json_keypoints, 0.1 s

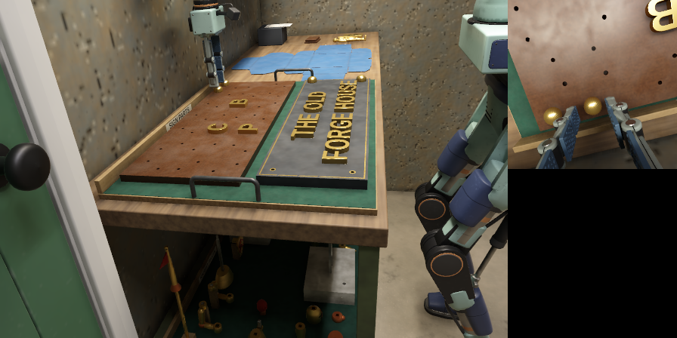R 731 19 917, 0 0 -100, 0 100 0, 40. Base. Camera 318 1087 1202, 26 -85 -46, -96 -25 -9
{"arm": {"points": [731.4, 18.8, 1036.7, 730.9, -11.1, 916.7, 731.0, 48.7, 916.7]}, "base": [0.0, 0.0, 0.000]}

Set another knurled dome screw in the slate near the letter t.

{"arm": {"points": [731.3, 19.2, 1026.8, 730.8, -10.7, 906.8, 730.8, 49.0, 906.7]}, "base": [0.0, 0.1, 0.000]}
